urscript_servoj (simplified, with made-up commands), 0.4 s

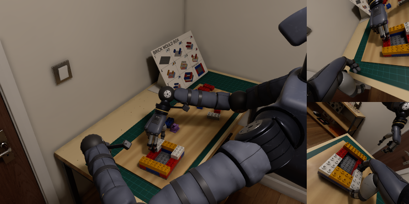R joints 49 0 -46 62 66 -80 -62, 534 84 51, 1 2 -100, -20 98 2, 58, tips 15 9 124, 23 82 125, 7 82 125, -10 43 56, -22 42 50. L joints 46 64 -50 91 86 -54 -24, 558 341 107, 1 0 -100, -76 65 0, 42, tips 15 -18 124, 23 -75 125, 7 -75 125, -10 -40 66, -21 -39 60. Torso joints 764. Camera -77 727 852, 58 -60 -55, -73 -68 -4
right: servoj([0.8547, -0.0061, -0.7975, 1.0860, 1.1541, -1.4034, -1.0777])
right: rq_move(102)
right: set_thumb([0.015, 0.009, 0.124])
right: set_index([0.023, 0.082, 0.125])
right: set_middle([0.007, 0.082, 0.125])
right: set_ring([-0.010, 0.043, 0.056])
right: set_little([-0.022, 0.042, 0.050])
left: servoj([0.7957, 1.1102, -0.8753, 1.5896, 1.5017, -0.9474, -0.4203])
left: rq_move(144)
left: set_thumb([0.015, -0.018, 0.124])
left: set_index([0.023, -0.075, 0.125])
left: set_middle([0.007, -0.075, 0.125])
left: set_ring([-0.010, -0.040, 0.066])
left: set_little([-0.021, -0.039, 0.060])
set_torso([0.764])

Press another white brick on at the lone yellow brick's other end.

right: servoj([0.8671, -0.0003, -0.7982, 1.1161, 1.1488, -1.4338, -1.0411])
right: rq_move(84)
right: set_thumb([0.015, 0.005, 0.124])
right: set_index([0.024, 0.086, 0.125])
right: set_middle([0.007, 0.086, 0.125])
right: set_ring([-0.010, 0.042, 0.056])
right: set_little([-0.021, 0.042, 0.051])
left: servoj([0.7975, 1.1107, -0.8748, 1.5900, 1.5024, -0.9494, -0.4199])
left: set_middle([0.007, -0.076, 0.124])
left: set_ring([-0.010, -0.040, 0.065])
